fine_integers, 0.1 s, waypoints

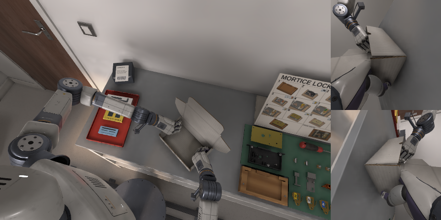R 493 -161 28, 67 -9 -74, 15 99 1, 4, tips 17 40 122, 21 59 124, 4 59 125, -12 60 121, -27 60 109. L 525 60 28, 69 -9 -72, 13 99 0, 4, tips 16 -39 123, 20 -57 124, 4 -58 125, -12 -58 121, -27 -59 109. Base. Camera 246 -159 946, 31 31 -90, 65 -76 -4
49282,-16133,2838,1811,23923,-602,376,1662,4034,12216,2138,5884,12432,359,5936,12479,-1231,5997,12121,-2749,6020,10853,52521,5986,2780,1570,23663,-584,396,1558,-3874,12285,1984,-5722,12374,387,-5817,12456,-1231,-5825,12086,-2730,-5871,10926,0,0,0

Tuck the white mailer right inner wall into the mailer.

49434,-16003,1038,1565,22092,-787,23,1890,6726,10859,2042,4574,11889,459,5209,12145,-1207,5728,12020,-2719,6118,10903,52500,5704,980,1569,22167,-835,9,1962,-6696,10877,1961,-4480,11801,457,-5162,12084,-1182,-5480,11976,-2706,-5789,10897,8,-20,3
